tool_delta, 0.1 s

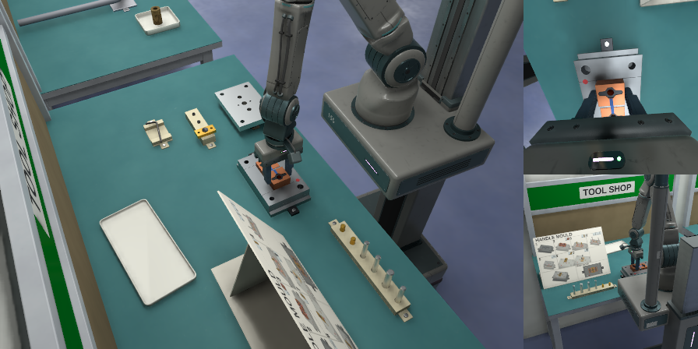R 32 881 781, 0 100 0, -88 0 -47, 50. Base. Camera 943, -1 75 66, 100 1 0

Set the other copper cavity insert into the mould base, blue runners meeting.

R500500513500500500490 B500500500
